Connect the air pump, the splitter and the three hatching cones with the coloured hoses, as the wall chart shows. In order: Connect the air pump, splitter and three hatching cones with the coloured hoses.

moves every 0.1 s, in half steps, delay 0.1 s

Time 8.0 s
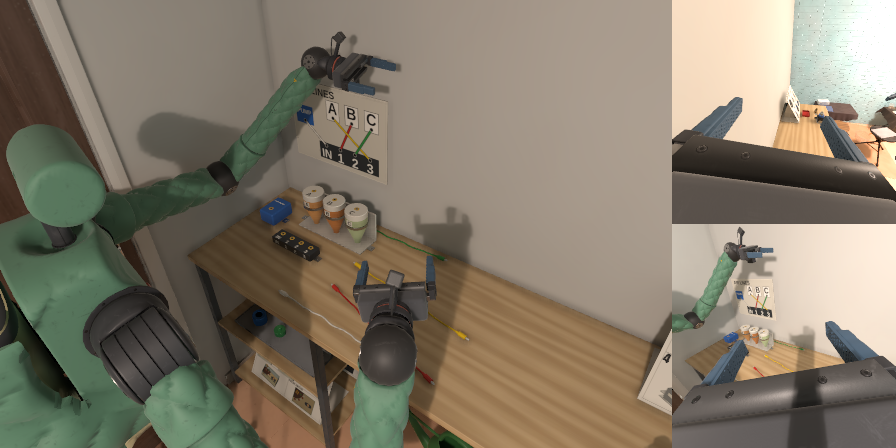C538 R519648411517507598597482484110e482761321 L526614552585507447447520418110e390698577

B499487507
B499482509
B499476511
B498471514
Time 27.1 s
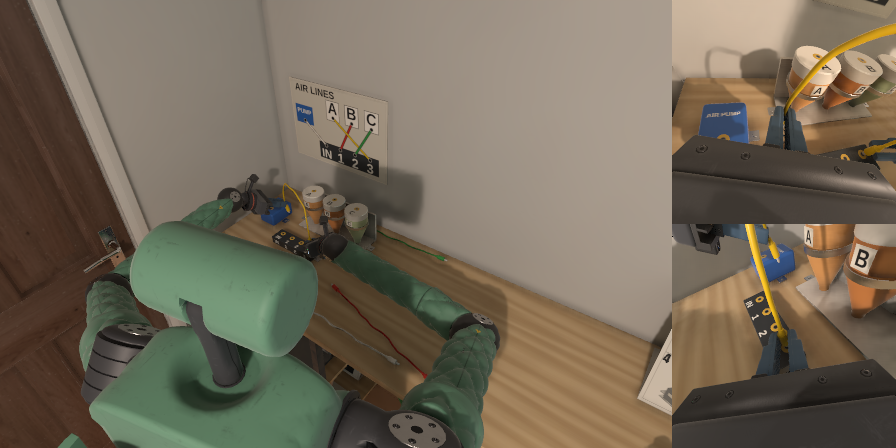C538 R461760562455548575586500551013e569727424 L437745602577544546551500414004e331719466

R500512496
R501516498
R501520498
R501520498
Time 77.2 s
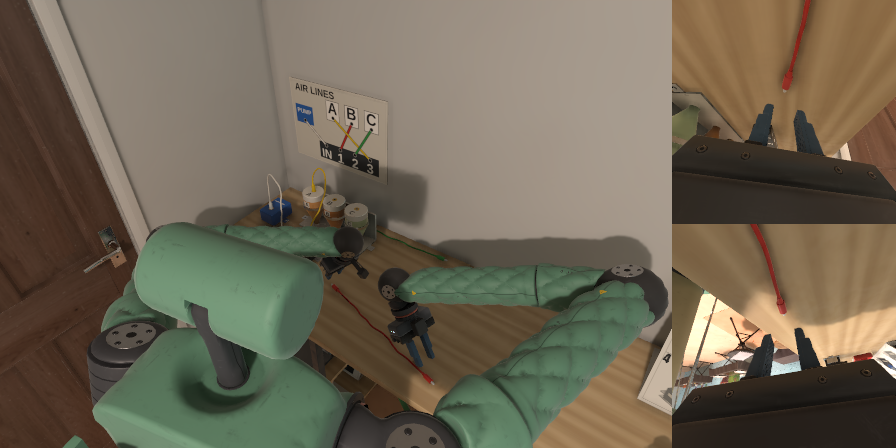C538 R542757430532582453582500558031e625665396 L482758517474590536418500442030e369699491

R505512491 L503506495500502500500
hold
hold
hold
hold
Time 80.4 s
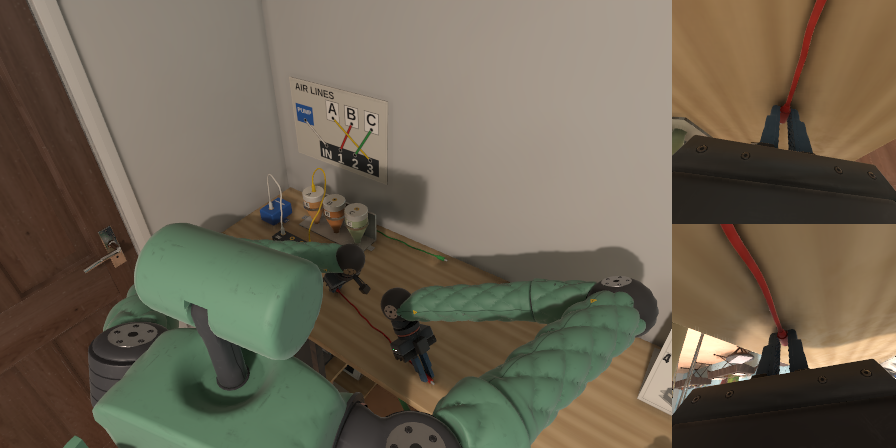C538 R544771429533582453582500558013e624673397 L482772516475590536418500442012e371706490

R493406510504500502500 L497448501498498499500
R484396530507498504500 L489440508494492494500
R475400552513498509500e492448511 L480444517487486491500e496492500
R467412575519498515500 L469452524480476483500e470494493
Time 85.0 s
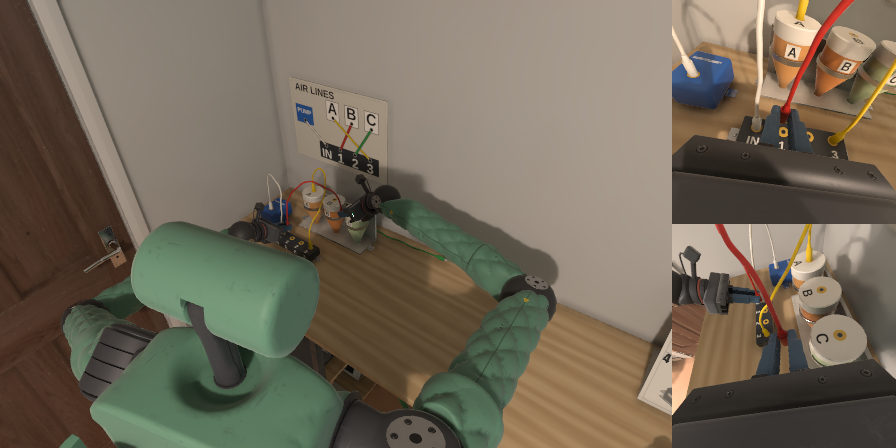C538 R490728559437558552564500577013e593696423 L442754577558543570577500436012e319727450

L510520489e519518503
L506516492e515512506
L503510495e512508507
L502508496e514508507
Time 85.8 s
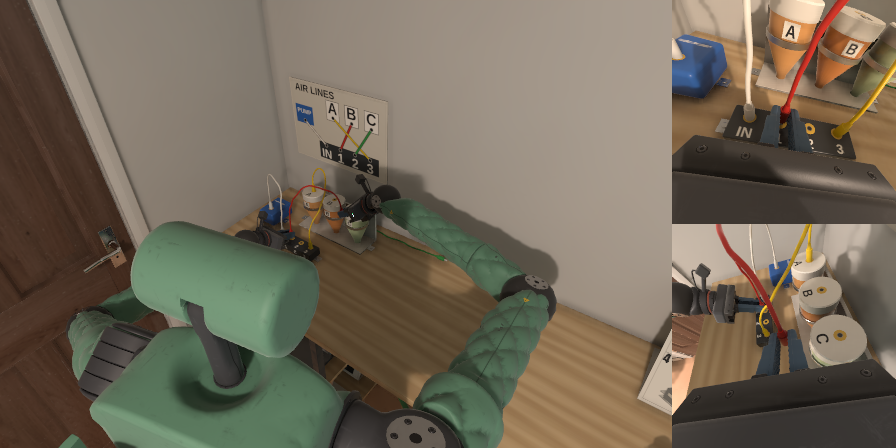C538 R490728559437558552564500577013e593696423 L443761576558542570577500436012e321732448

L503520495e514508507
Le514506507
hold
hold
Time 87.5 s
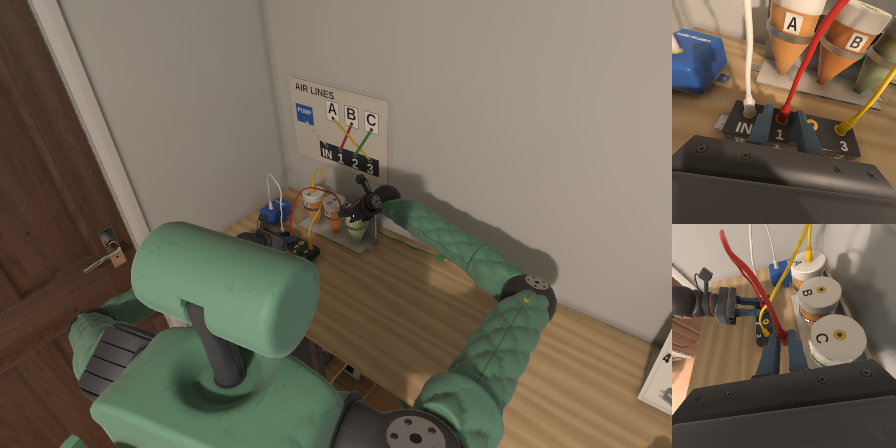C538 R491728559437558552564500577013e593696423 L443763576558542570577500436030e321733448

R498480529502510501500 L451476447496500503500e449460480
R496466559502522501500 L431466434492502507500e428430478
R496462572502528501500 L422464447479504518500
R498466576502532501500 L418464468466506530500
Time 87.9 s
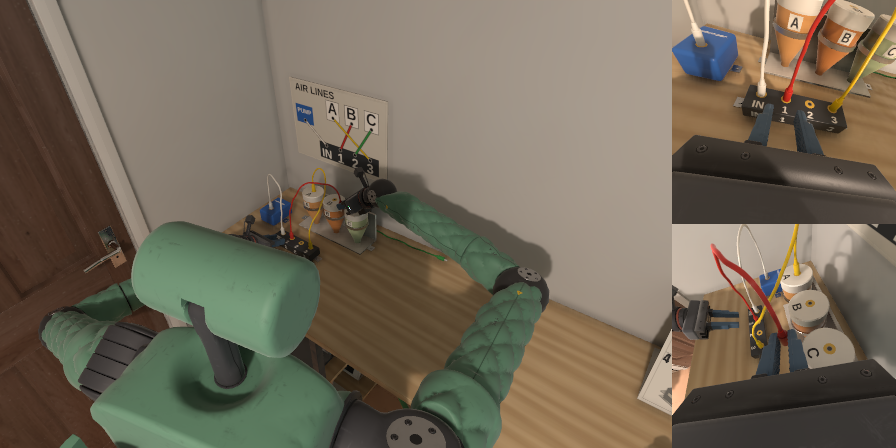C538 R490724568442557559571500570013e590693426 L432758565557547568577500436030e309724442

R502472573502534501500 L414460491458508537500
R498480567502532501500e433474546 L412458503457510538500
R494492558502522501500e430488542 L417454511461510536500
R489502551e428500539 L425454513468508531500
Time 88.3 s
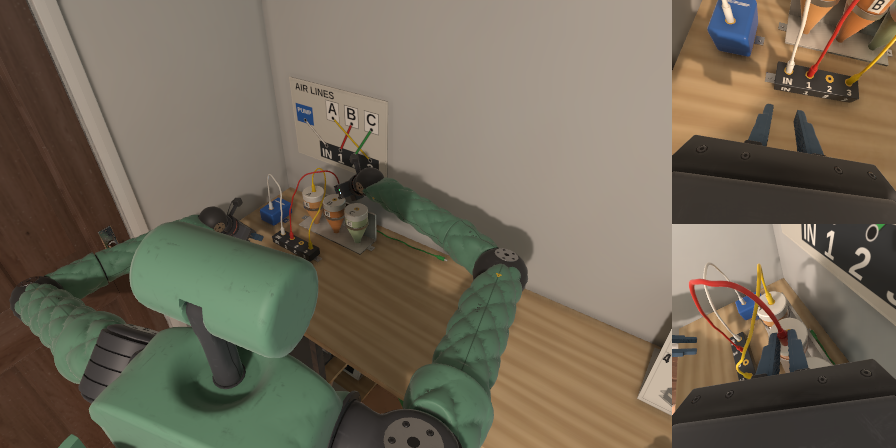C538 R489720583456556570585500553013e580685434 L413751564544577547573500432030e301700447

R488512539e431514532 L448466509479504518500
R489514530 L470478505491502509500
R492510516 L488486501
R497504505
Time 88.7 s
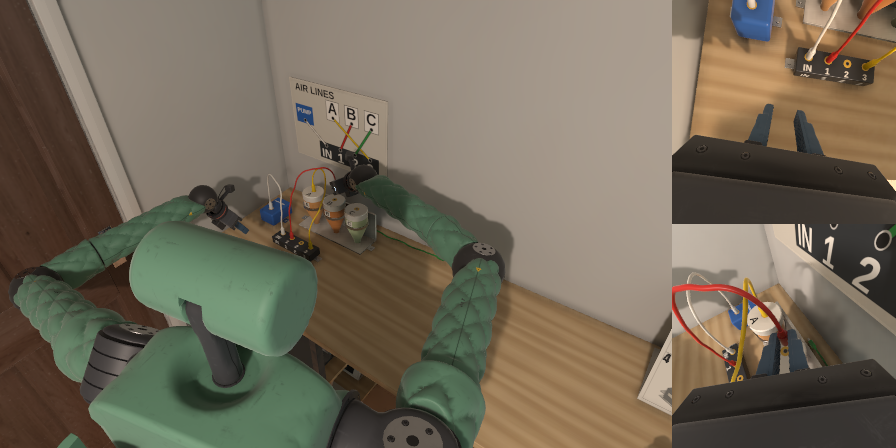C538 R486723592458556571586500551013e570685440 L403745566536586536571500430030e301695449

hold
L501496498
hold
hold
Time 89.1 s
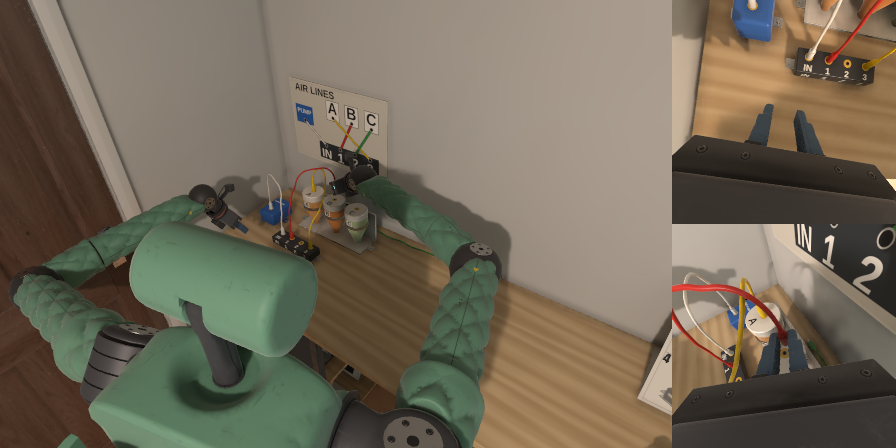C538 R486723593458556572586500551013e568686440 L403745566535586536571500430030e301695449

hold
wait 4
R498504492500502500500
R493514487
R491520486
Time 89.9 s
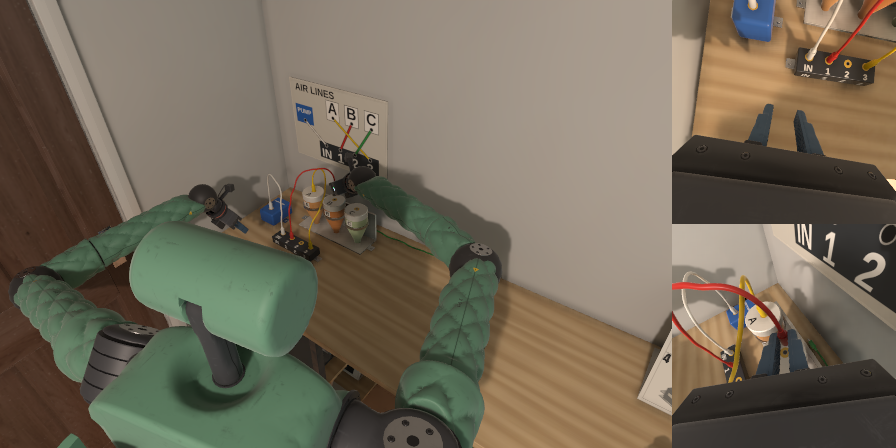C538 R485725592458556572586500550013e568686440 L403745566536586536571500430030e301695450

R495520488
R498514492
R498510495
R500508496
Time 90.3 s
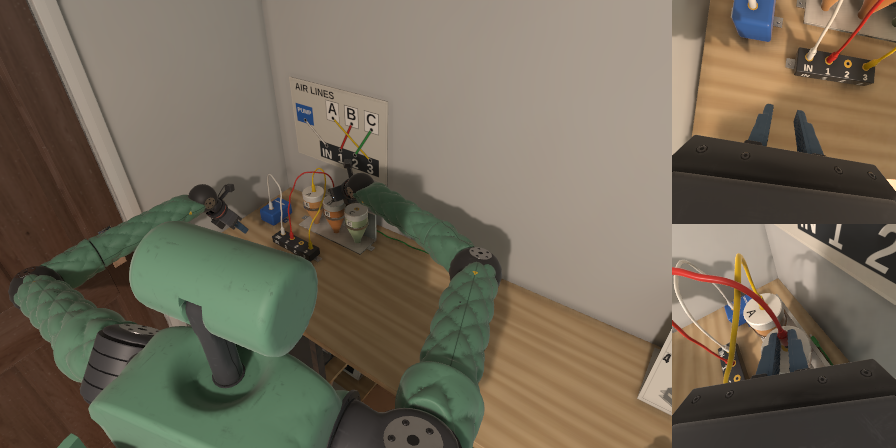C538 R484729591458556572587500550013e568688440 L403745566536586536571500430030e301695450

R500510496
R500510496
R500514496
R502518496
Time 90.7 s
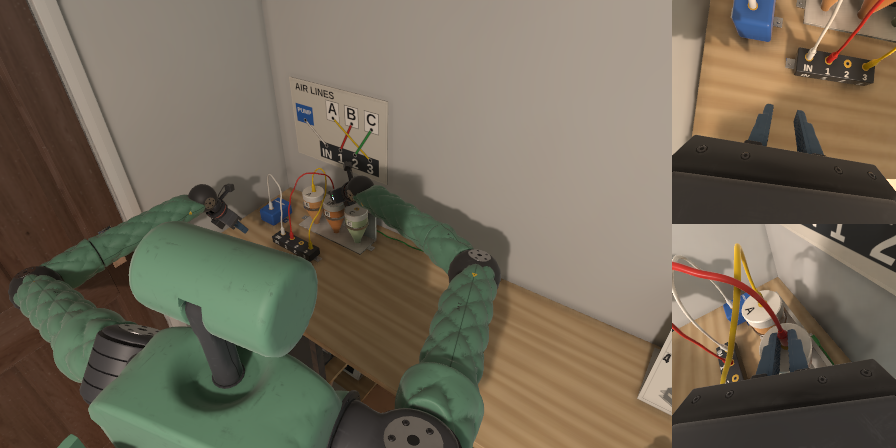C538 R484731591458555572587500550013e568690439 L403745566536586536571500430030e301695450

R502520496
R502518496
hold
hold
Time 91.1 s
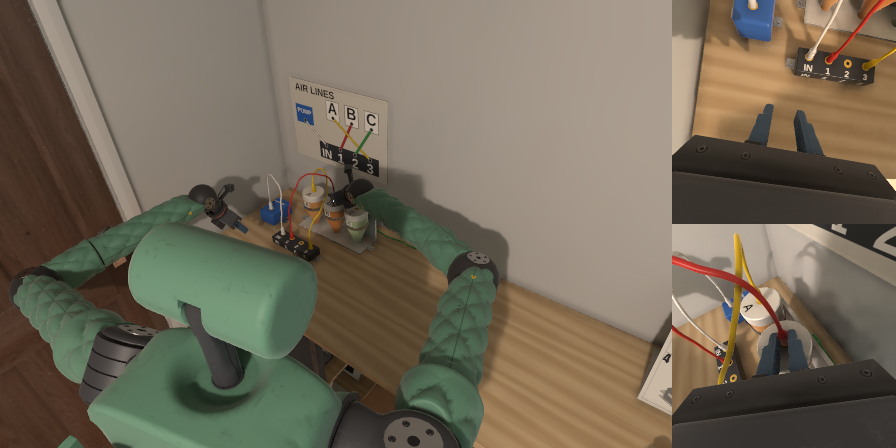C538 R484733591458555572586500550013e567691439 L403745566536586536571500430030e301695450

hold
R502504496
R502498496
hold
R502496496498500499511
hold
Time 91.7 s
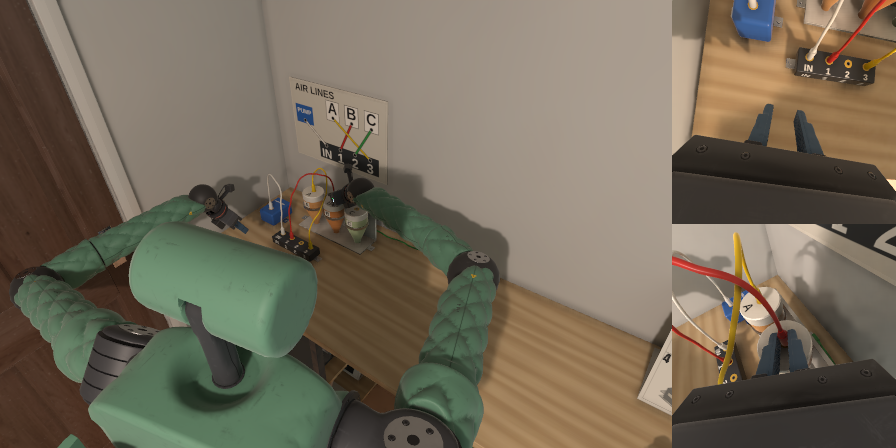C538 R484733591458556572586500550013e567691439 L403745566536586536571500430030e301695450

hold
hold
R501494494500500500507
hold
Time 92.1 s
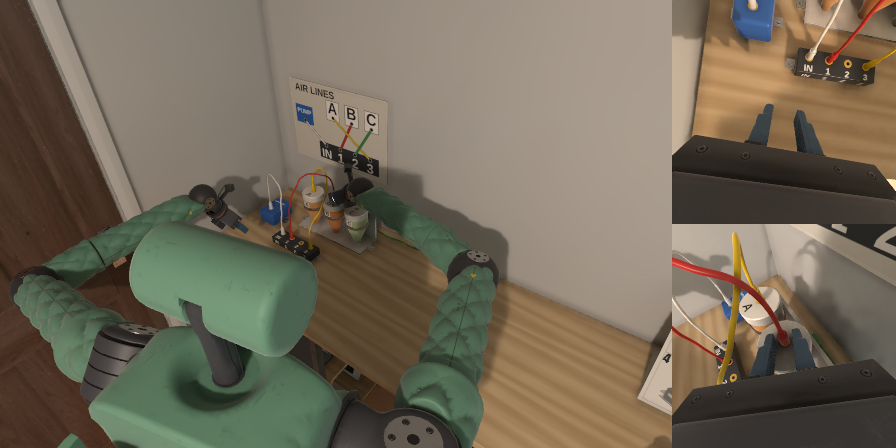C538 R484733591458556571586500550031e567691439 L403745566536586536571500430030e301695450

R502494492
R507488483
R516478470
R531460446
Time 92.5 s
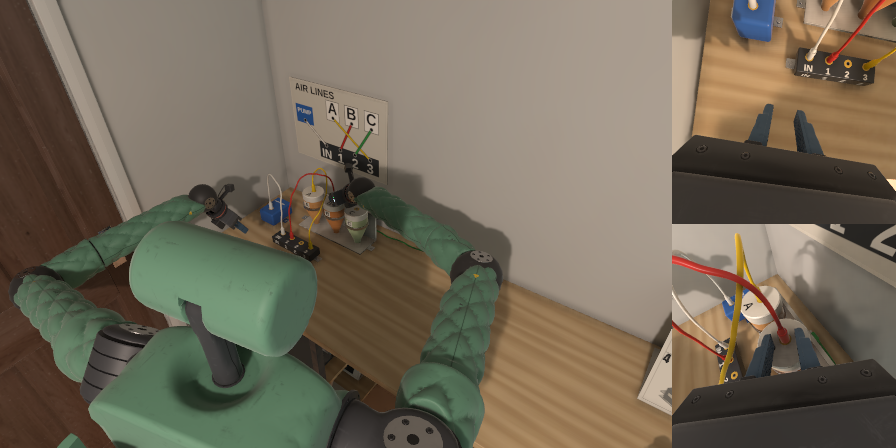C538 R485732589458556571586500550031e569690439 L403745566536586536571500430030e301695450

R545444424
R554434411
R558438408500500500500e583476451
R568454409498502499500e581480446
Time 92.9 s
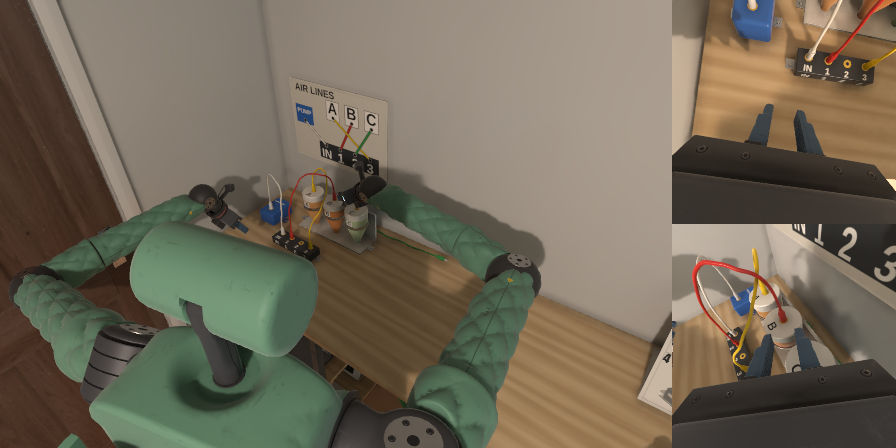C538 R495721574459556572587500550031e586686430 L403745566536586536571500430030e301695449

R581476416496504498500e577490441
R595504428494508499500e567502443
R604528440492510498500e557512444
R605546451493512496500e548514448
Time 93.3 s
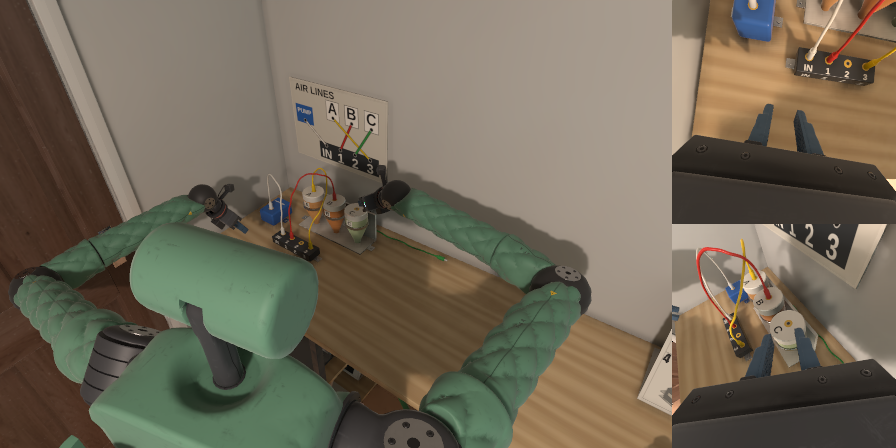C538 R513719558463558572589500546031e606683416 L403745566536586536571500430030e301695450

R605554456491512495512
R604558458490512497500
R605558460492512498500
R606560461493512496500e531516455
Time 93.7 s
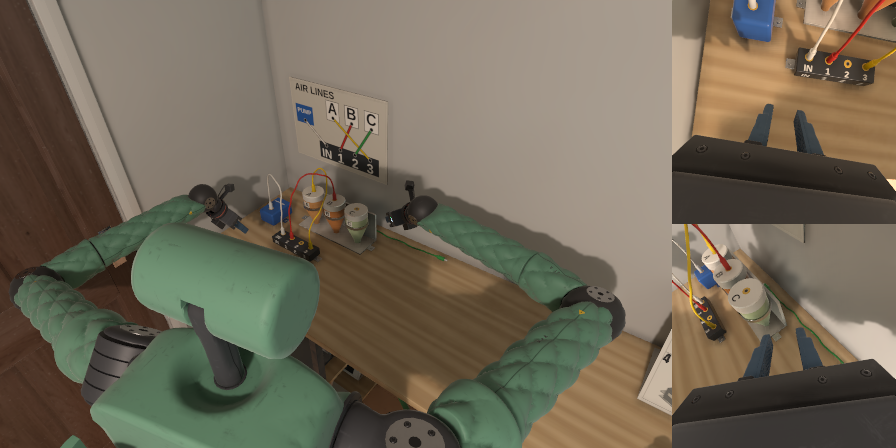C538 R535730549471564572593500537042e617686403 L403745566536586536571500430030e301695450

R604560462493512496500e525514461
R602562470492514498500e517520468
R599568480490514497500e509522478
R585566498492510498500e497520496
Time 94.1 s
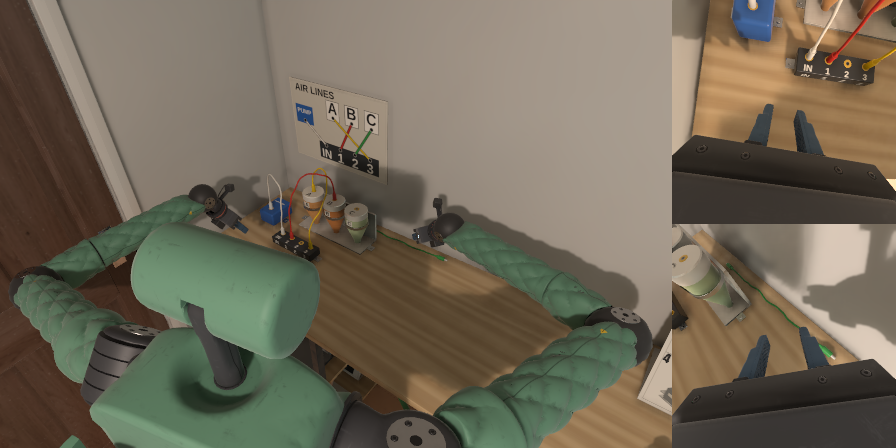C538 R557744543479568570596500528043e624689392 L403745566536586536571500430030e301695449

R575564508494508499500e489522508
R552548514498506499500e484518517
R536534512e483518518
R519518508
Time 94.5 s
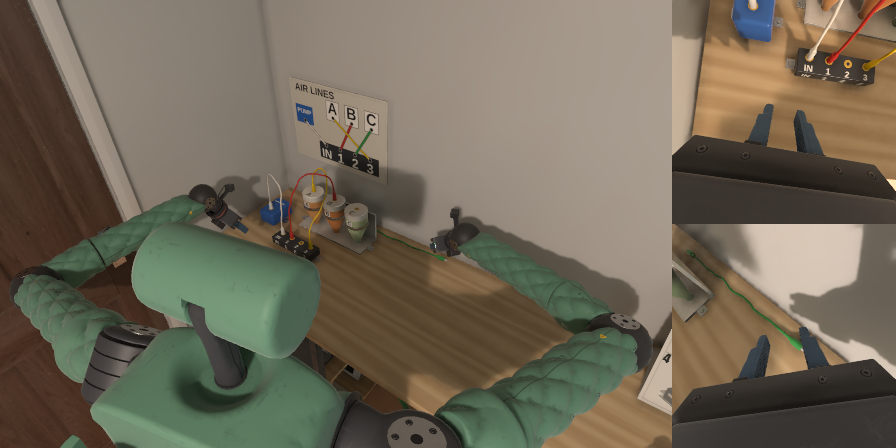C538 R571757545483571569597500523043e625692390 L403745566536586536571500430030e301695449

R510506503
hold
hold
hold
hold
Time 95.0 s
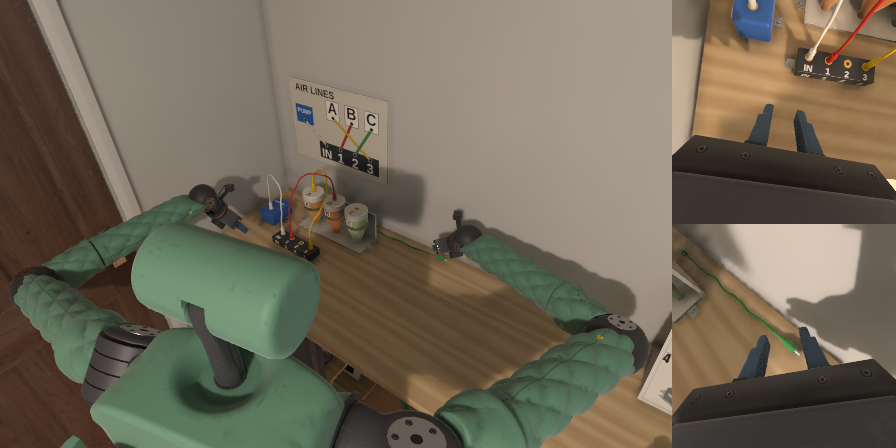C538 R573759546484571569597500523043e624694390 L403745566536586536571500430030e301695449

hold
R499498497
L501496498
R499498497
hold
L499496497
R501500498
R501512498
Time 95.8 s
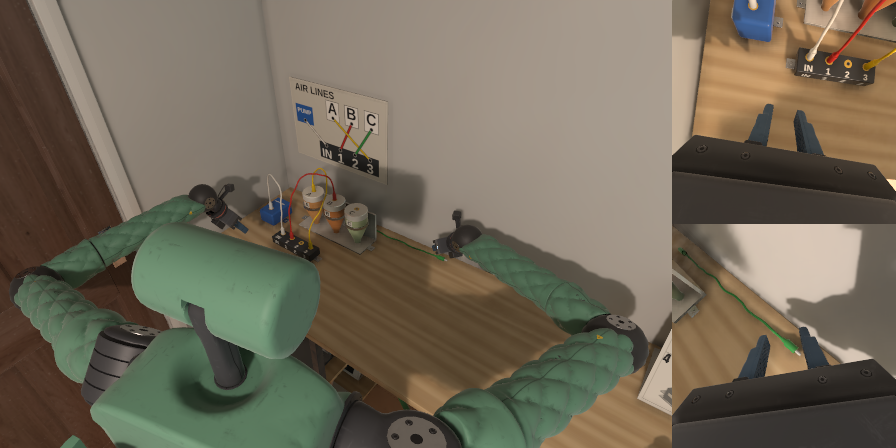C538 R573759546484571569597500523043e624694391 L403745566536586536571500430030e301695450

R502526496
R502538496
R501542498500502500500
R499538497
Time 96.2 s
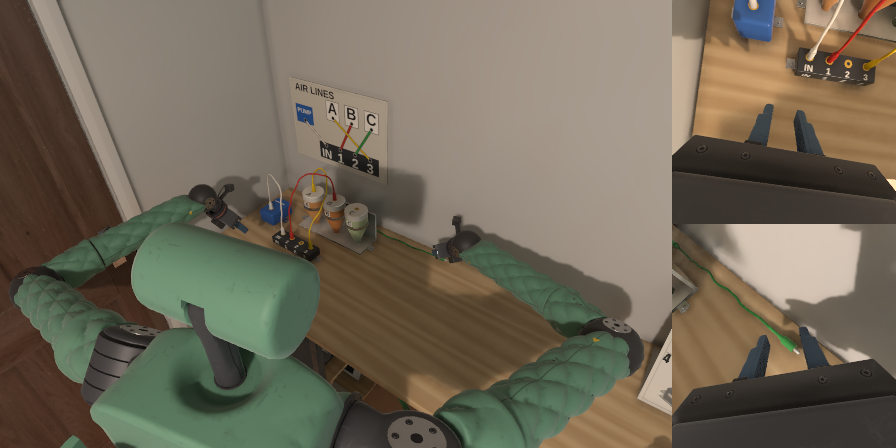C538 R573766546484571569597500523043e623697391 L403745566536586536571500430030e301695450

R499524497
R502512496
R502504496
hold
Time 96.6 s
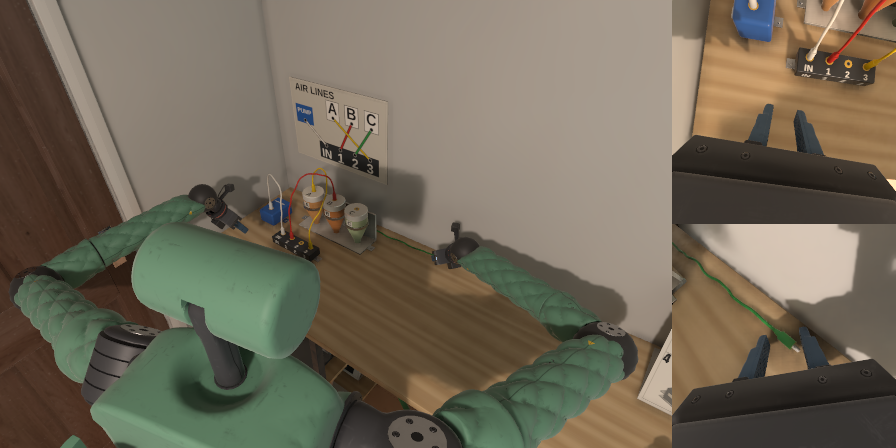C538 R573771546484571569597500522043e621700391 L403745566536586536571500430030e301695449

R499498497
R499498497500500500460
R499498497500500500460
R502496496500500500460
R502496496500500500468
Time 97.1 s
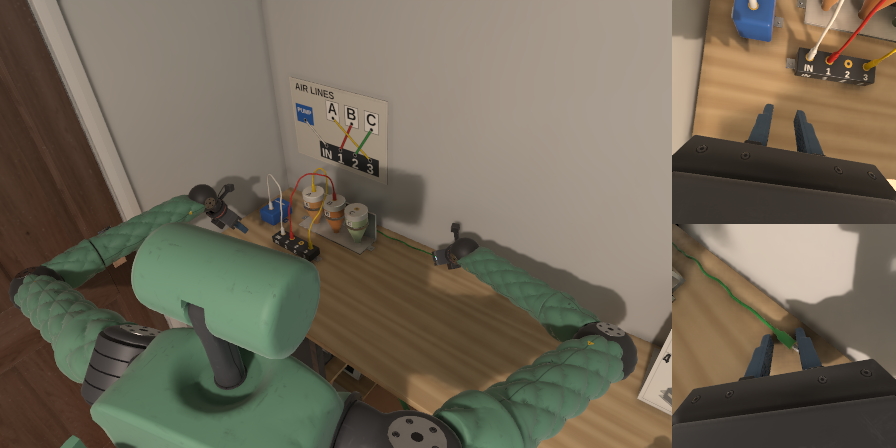C538 R573772546484571569597500522023e621701391 L403745566536586536571500430030e301695449

hold
R499498497
hold
hold
R500496487500504500500 L515494488
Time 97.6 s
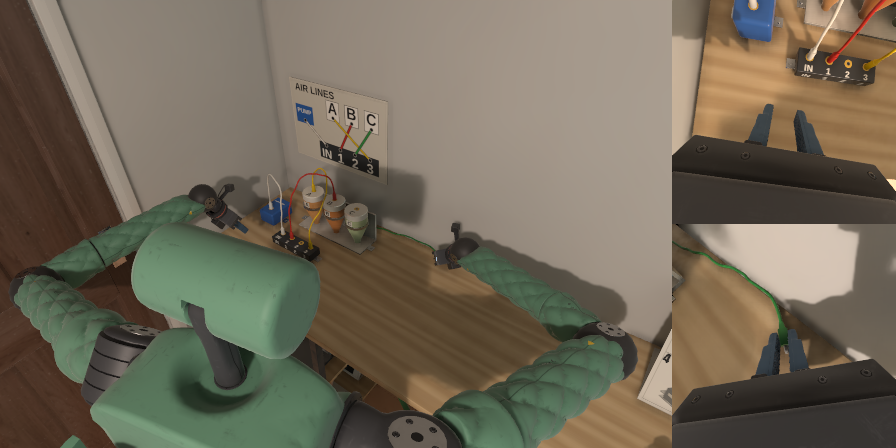C538 R573772546484571569597500522013e621700391 L403745566536586536571500430030e301695449

R500494470500510500500e503502495 L535492478499502502500
R502488449500518500500 L563486459495508504500
R502480431500522500500 L587482442494518508500
R502478420500520500500 L602482432492530511500
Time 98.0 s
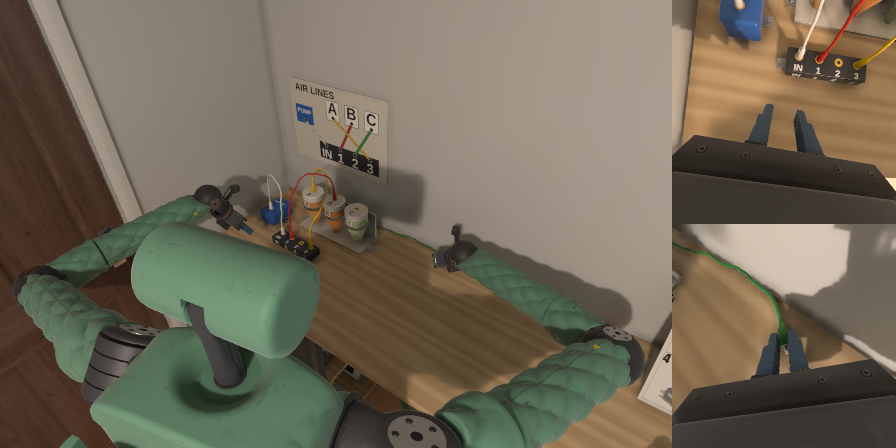C538 R573771541489571570599500515013e624701387 L410744562535587533569500428030e303696451

R501476417500512500500 L604482428489540517500
R500486419500500500500e527496449 L604482428487546520500
R501492421500492500500e528490447 L600484431488548523500
R500496419500486500500e527490444 L601484433489550526500
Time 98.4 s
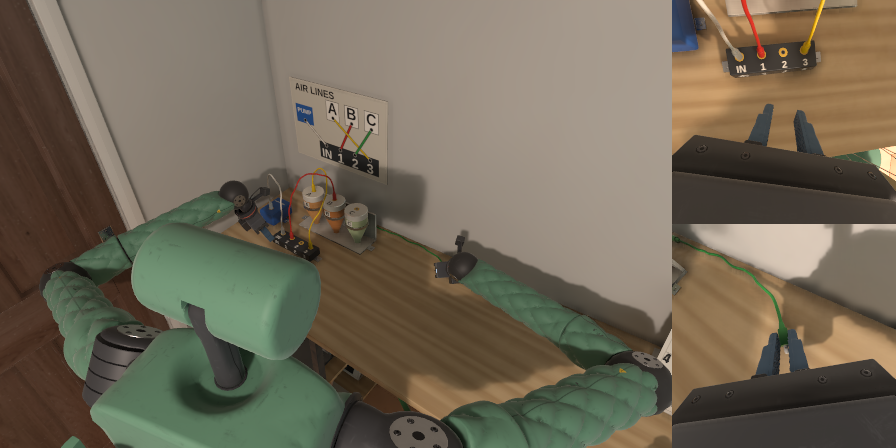C538 R574767524496571570600500507013e631702374 L432741548532593518547501412030e314701461

R501498417500484500500e527484444 L602484436490550527500
R501498417499484502500e526478446 L602486443495550527500
R501498417499482502500e525478445 L605488451498550526500
R500498419500482500500e522480446 L605492465500548525500
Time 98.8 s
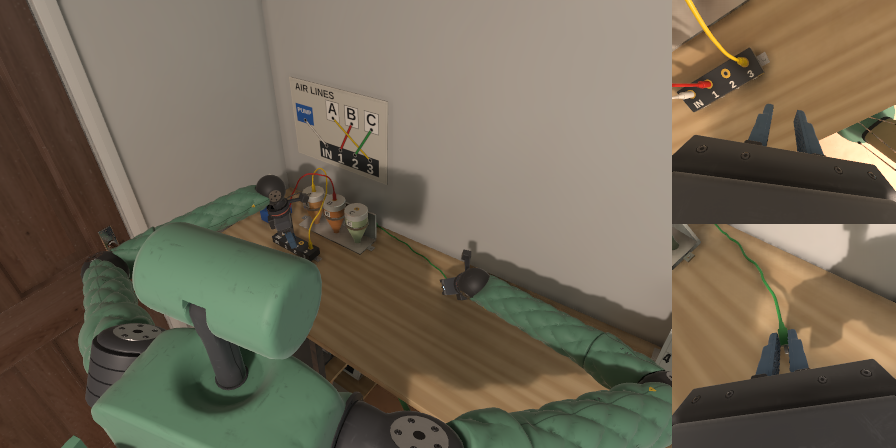C538 R574767507488571570599500517013e638698359 L454739535517599502512500401030e334705474

R500498419500482500500e519478447 L607498477502548526500
R500498419500486500500e517480446 L610502488504548527500
R500498419e515488442 L615504497507550526500
R498498418499502502500e510500442 L614506504510548523500
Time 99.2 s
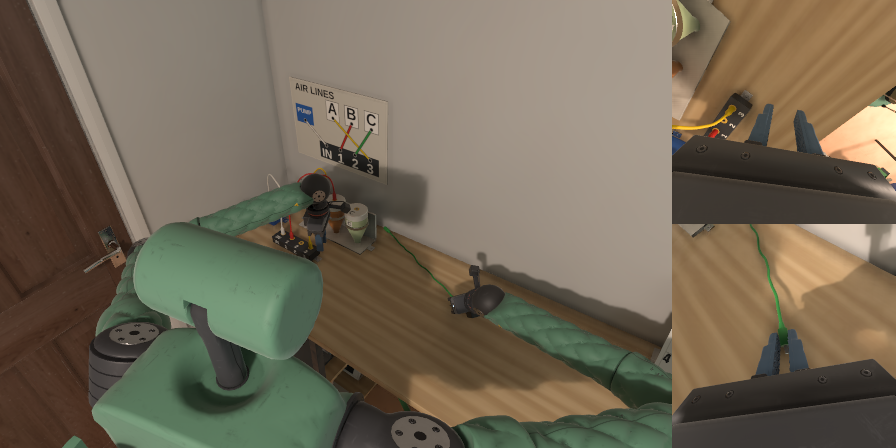C538 R574766489480571568596499528013e643693345 L477738530498600501475500403030e361704487

R498496418500508500500e508502443 L613504505511548522500
R497496419500510500500e505504444 L613504508514548521500
R497498419500510500500e503504443 L615504509517550520500
R498498418500510500500e504498441 L620504509519550519500e633444518
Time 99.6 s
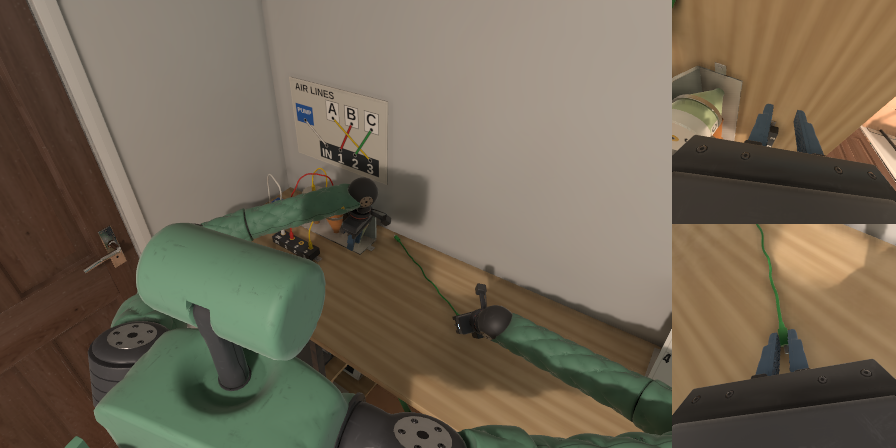C538 R574767472483571569597500524013e645693330 L502740531482598512443500418030e389700495

R497498419500508500500e503494443 L614506511520548517500e624434514
R497502417500508500500e501492442 L615508513522550514500
R497510417500508500500 L612516512521548511500
R496514414500508500500 L604526510517540507500
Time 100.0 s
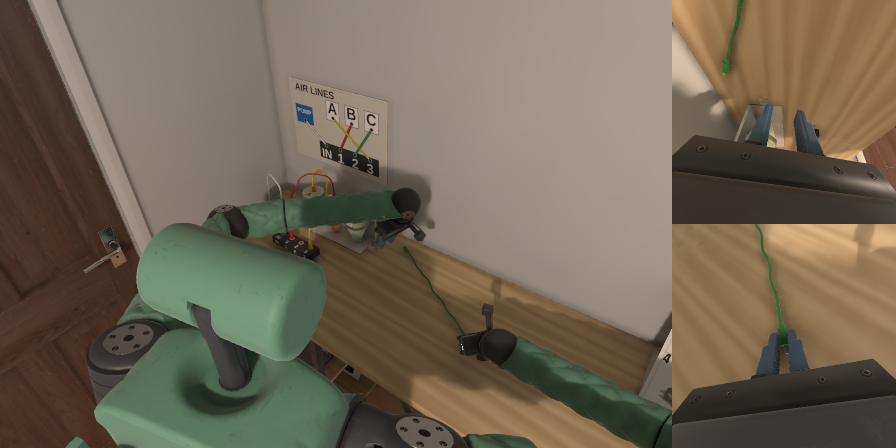C538 R575767455487571570598500518013e646691315 L527742534477592533417499444030e414688498

R496516418500506500500 L586538509513528505500
R497512433500504500500 L560542507508516502500
R498506452 L537538504
R497502471500502500500 L514524503
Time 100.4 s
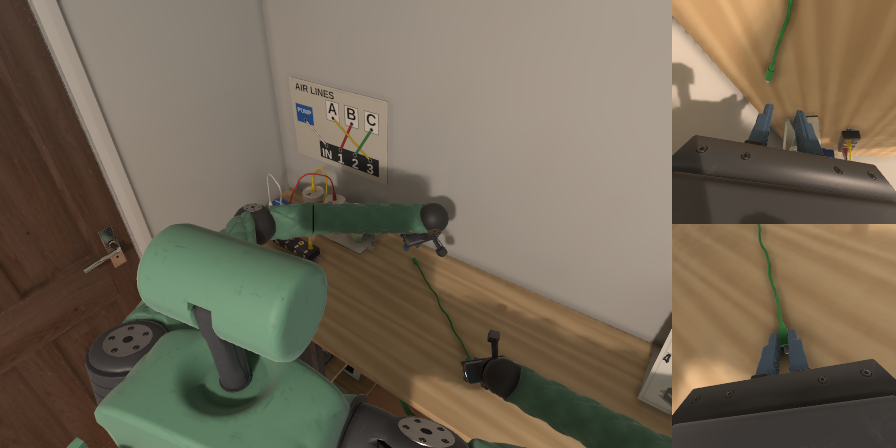C538 R575771438491571570599500513013e646689301 L547750536481587546407499464030e431688495

R496500486500502500518 L504512500
R497498494
hold
hold
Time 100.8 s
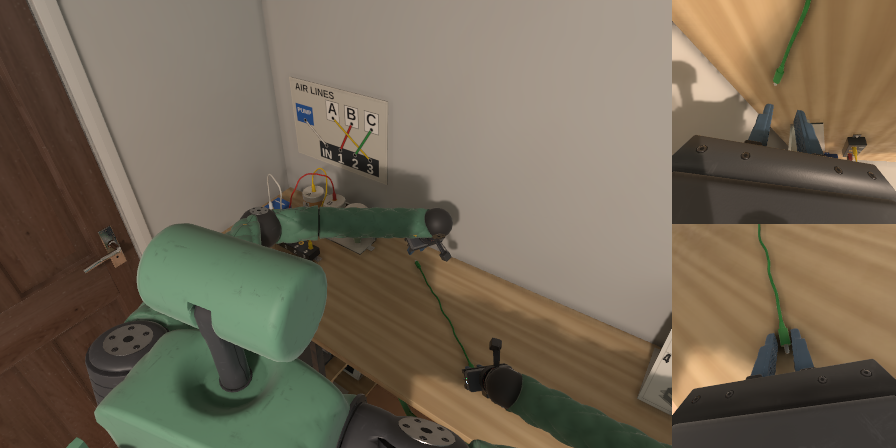C538 R575771434491570570599500512031e645688298 L549753536481587546407499464030e434690494

R498498499496500498500
R497496501486500497500 L498498499
R497496501471500496500e510492546
R497496501459500496500
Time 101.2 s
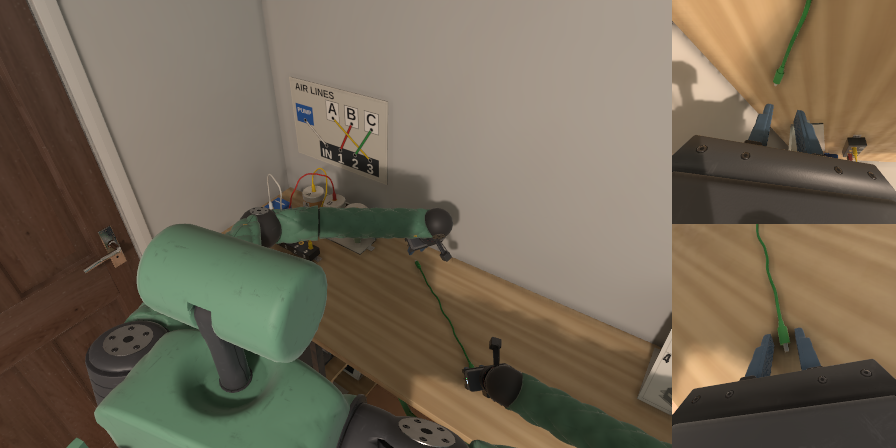C538 R575771434492574567599500512031e646688299 L549753536482587546407500464030e434690494

R497494501451500494500
R496492498449500493500
R497490496449500493500
R496488495447500493500
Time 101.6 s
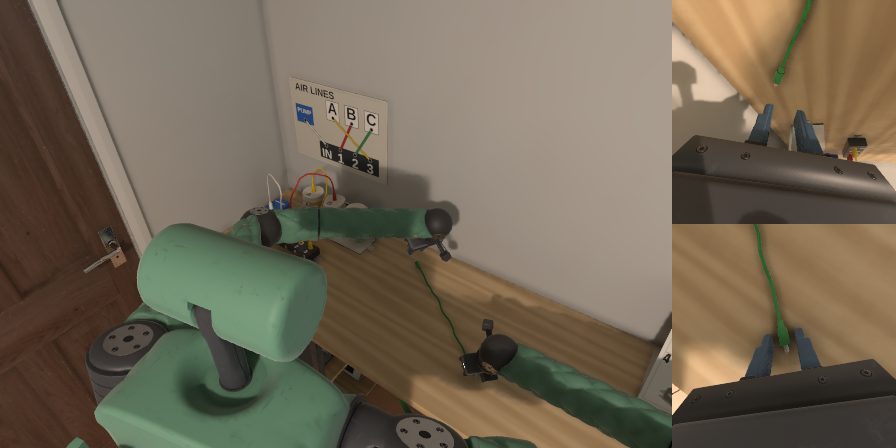C538 R575771434495591540599500512031e647687313 L549754536482587546407499464030e434690494

R497488496447500493500
R497486496449500493500e494498601
R497484496449500493500e490500601
R497482496446500494500e484506603
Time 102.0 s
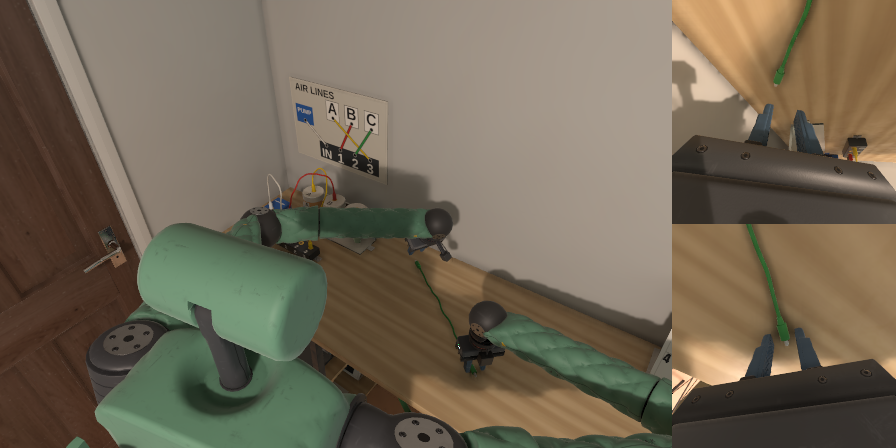C538 R575769433499600504599500512031e647687331 L549754536482587546407499464030e434690494

R497484496449500493500e481510596
R497484496454500494500e480506589
R498486499462500496500
R498490499475500496500
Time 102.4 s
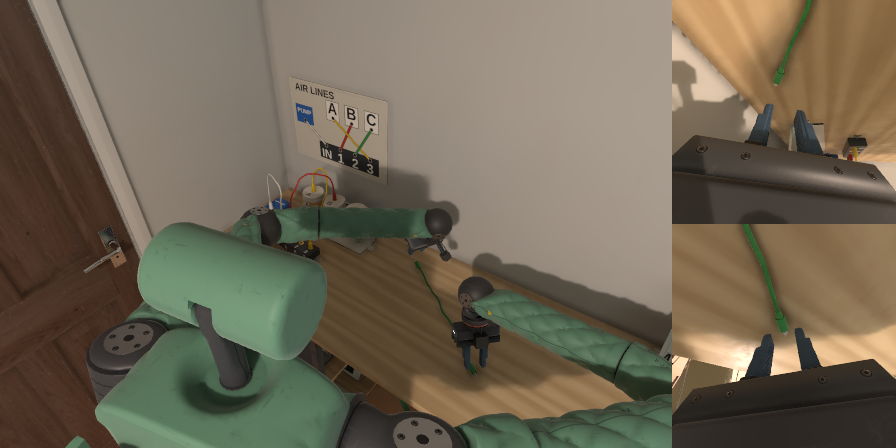C538 R575766433504595468599500512031e643687349 L549754536482587546407499464030e434690494

R496492498486500497500
hold
R498496499
hold
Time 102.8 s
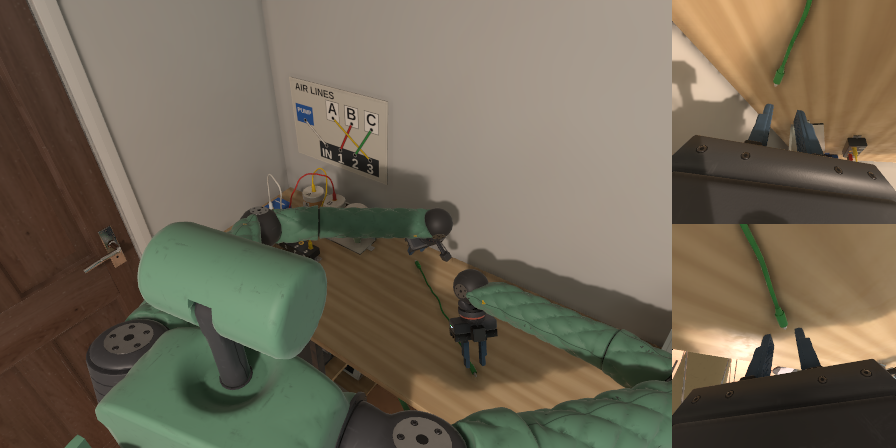C538 R575765433505590456599500512031e642688355 L549754536482587546407500464030e434689494

hold
hold
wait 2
R496496500 L495496497
hold
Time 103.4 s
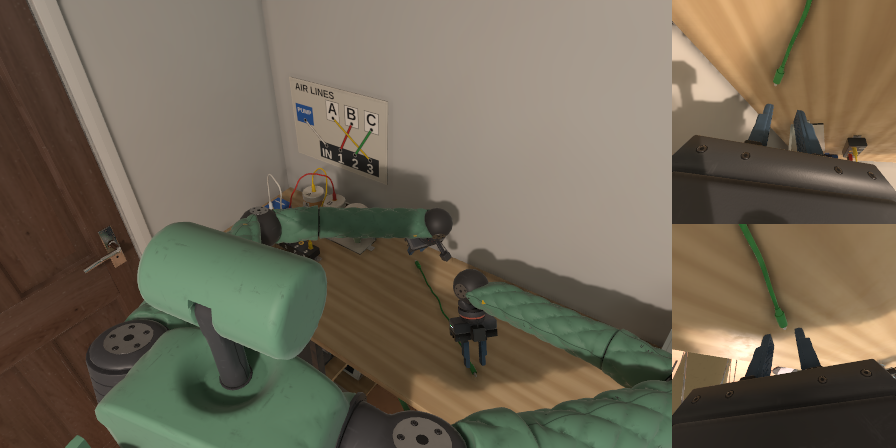C538 R575765433505590457599500512031e642688355 L549754536482587546407500464030e434689494

hold
hold
R497502501 L501512503500502500500
R496506503500498500500 L506528506500504500500
R498512504500496500500 L510544507501510498500
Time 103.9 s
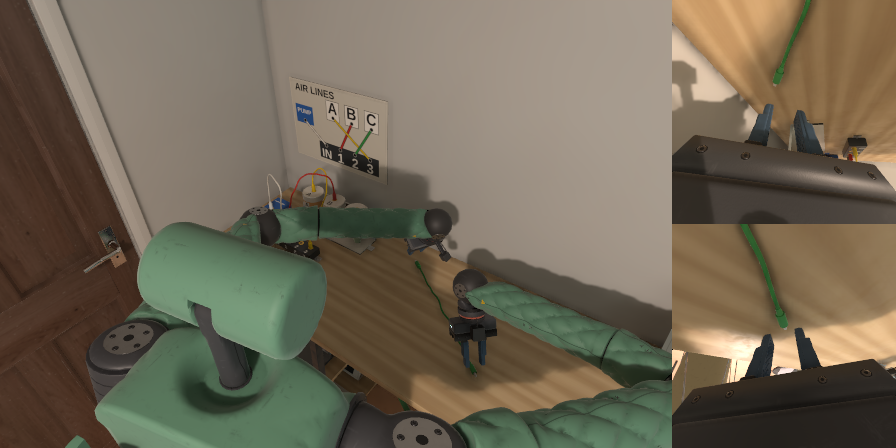C538 R575765433505590457599500512031e642688356 L549755537482587547407500464030e434690494

R498516504500496500500 L511550508501514498500
R496518503500496500500 L507552508500516500500
R496518503500496500500 L506546506500514500500
R497516501 L502536501501508498500
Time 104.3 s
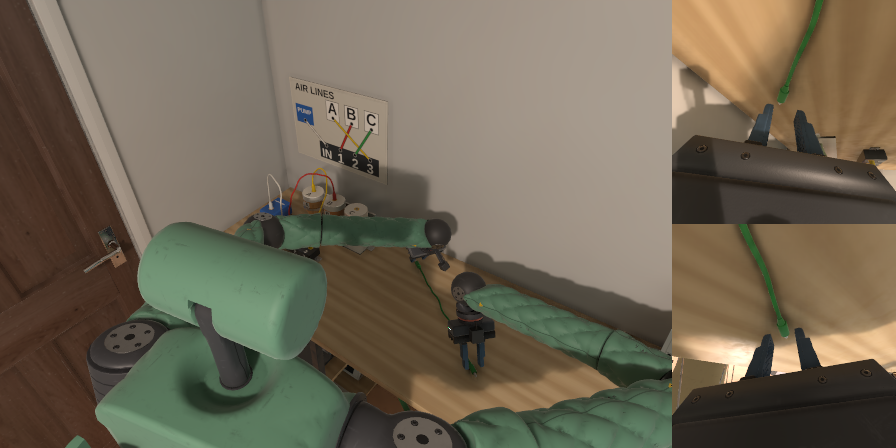C538 R574769434506590457599500515031e641689357 L552766538486587548404500473030e436694493

R498514499 L498526499501504498500
R498508499 L496514498
R496502498 L498504499
hold
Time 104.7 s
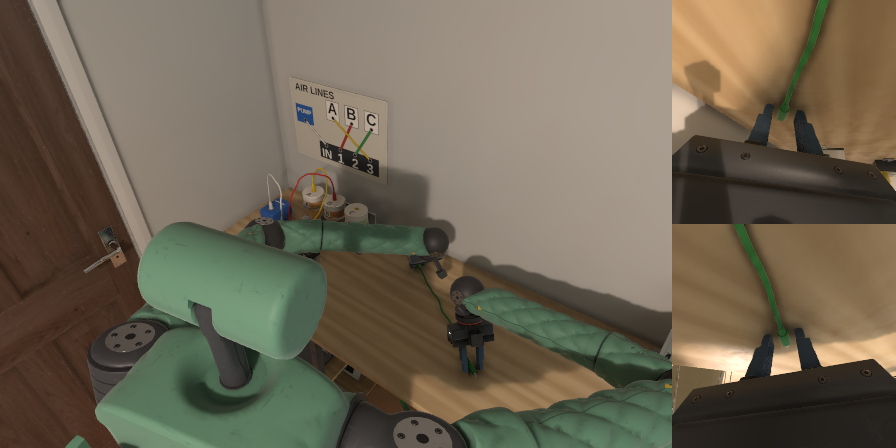C538 R575772435506590457599500516031e640691358 L552772539488587549403500477030e436697492

hold
R498496499501500498469 L496496498500500500470
hold
hold
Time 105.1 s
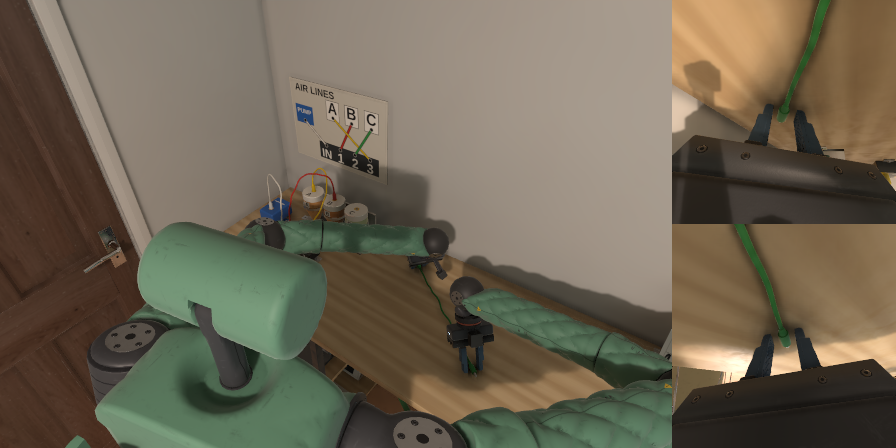C538 R574773435507590457599500516031e640691358 L552772539488587549403500477030e436697492

L498496499
hold
hold
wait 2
R498480499 L498488499e513510493
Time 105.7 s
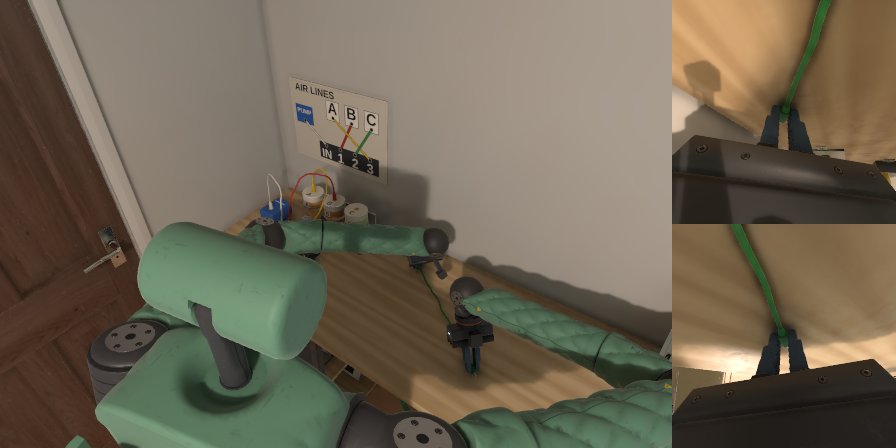C538 R575773435507590457599500516013e640691358 L552772539488587549403500477013e436697492

R497458501 L496476498
R492424502 L492458498
R485398508502498501500 L483442498496496498500
R468388522511496501500e499462522 L454438494488488496500
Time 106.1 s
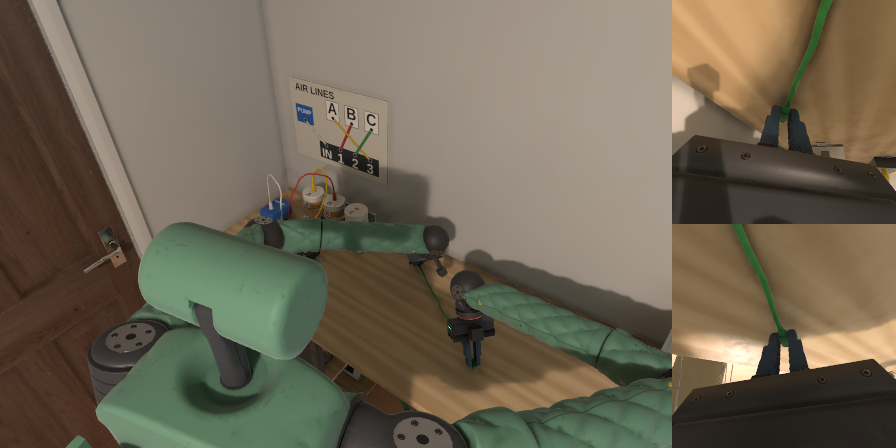C538 R574765435507590457599500516013e641688357 L552768539489587549403500477013e435696492

R450398535519496503500e495466531 L424444489480478494500
R438408549527492505500e493474535 L400452492473466490500
R435424554530490507500e490484536 L389460491468458488500
R437438555534490509500e489488533 L386470489467456485500
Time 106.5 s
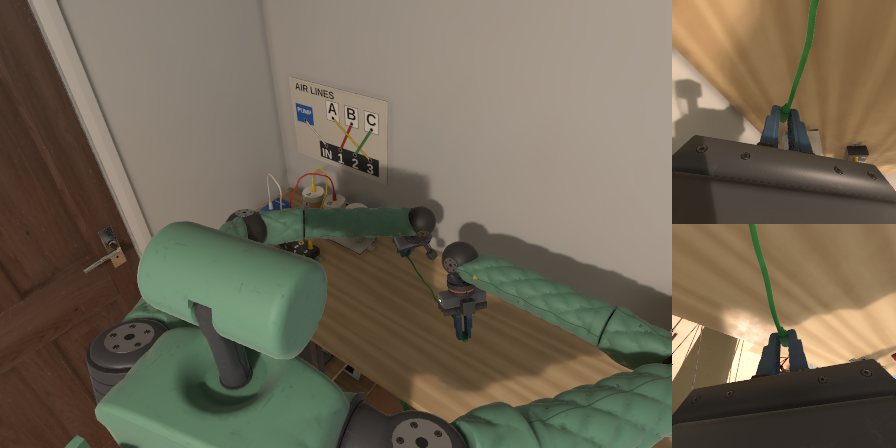C538 R565743442506595469598500520013e641680362 L539756537487592536407501463013e421692496

R441446555534490509500 L393472489469456481500
R438454553534488509500 L396476488472454481500
R435458558534488509500 L396480488473452479500
R435466558533490511500 L399484490475454475500
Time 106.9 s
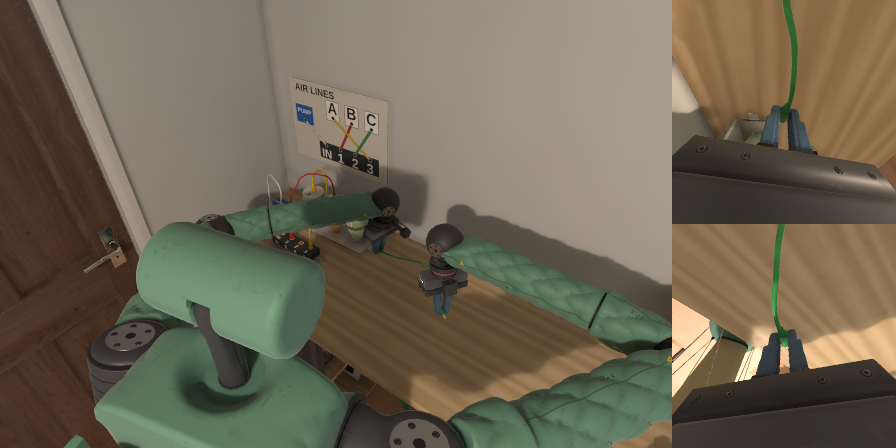C538 R552732454502600493596500528013e639677367 L516751535492599511424501434013e397696496

R432470559533490511500 L402486493477456474500
R433474562532488512500 L405488495479456471500
R431476566532488512500e478516542 L409490497482454470500
R433480566532490512500e479518539 L412490499485454469500
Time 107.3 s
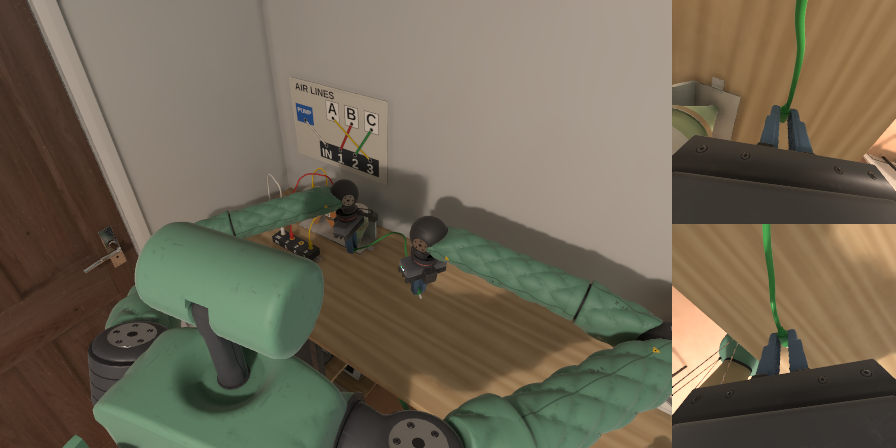C538 R538725467494598517594500535013e636679375 L495748534510599495450501413013e372702491

R432484568532490512500e477526540 L419492500488454467500
R437488568531488514500e473536538 L426494504493456467500
R438490571531488514500e474538536 L431496506494456468500
R441494573532490517500e471544534 L438496510497456467500
